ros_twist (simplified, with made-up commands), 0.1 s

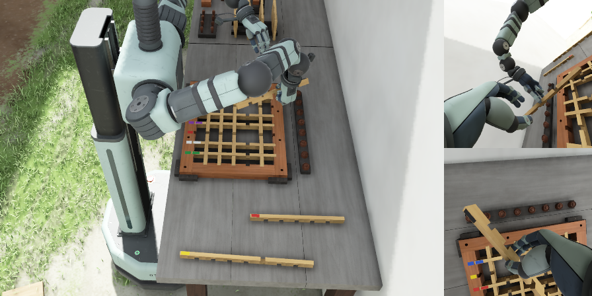R 448 99 135, -42 69 -59, 30 -51 -81, 15, tips 13 26 104, 20 53 106, 5 53 105, -8 36 47. L 378 200 226, 29 -37 -88, -53 70 -47, 26, tips 12 -20 105, 20 -59 106, 5 -58 106, -8 -34 55. Base. Camera 292 -1046 1160, -2 65 -76, 100 4 1

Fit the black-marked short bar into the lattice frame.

right_twist: {linear: {x: 0.000, y: 0.000, z: 0.000}, angular: {x: 0.00, y: 0.00, z: 0.00}}
right_gripper: {position: 0.000}
right_thumb: {thumb_x: 0.000, thumb_y: -0.019, thumb_z: 0.010}
right_index: {index_x: 0.000, index_y: 0.000, index_z: 0.000}
right_middle: {middle_x: 0.001, middle_y: 0.009, middle_z: 0.010}
right_ring: {ring_x: 0.000, ring_y: 0.000, ring_z: 0.000}
left_twist: {linear: {x: 0.000, y: 0.000, z: 0.000}, angular: {x: 0.00, y: 0.00, z: 0.00}}
left_gripper: {position: 0.026}
left_thumb: {thumb_x: 0.000, thumb_y: 0.000, thumb_z: 0.000}
left_index: {index_x: 0.000, index_y: 0.000, index_z: 0.000}
left_middle: {middle_x: 0.000, middle_y: 0.000, middle_z: 0.000}
left_ring: {ring_x: 0.000, ring_y: 0.000, ring_z: 0.000}
cmd_vel: {linear: {x: 0.000, y: 0.000}, angular: {z: 0.00}}
